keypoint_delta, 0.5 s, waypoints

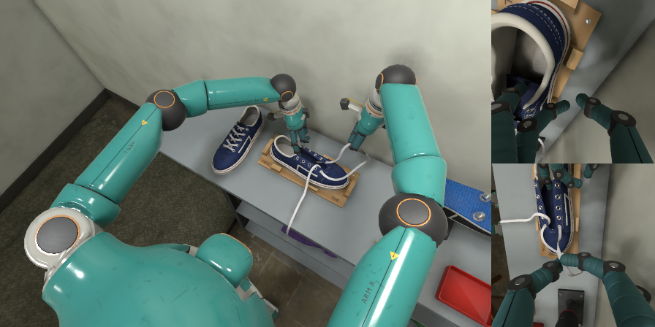R 227 734 399, -12 99 -2, 47 8 88, 14, tips 0 -17 146, 12 -8 134, -12 37 146. L 102 830 487, 31 95 -4, 19 -2 98, 37, tips 0 12 145, 12 -71 147, -12 -12 146. Base. Camera 1693, -9 90 42, 99 10 0

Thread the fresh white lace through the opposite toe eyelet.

R512503485501502539491492533t500501500i500499500m500501500 L500500500501500504500501496t500500501i500497499m500500500 B500500500
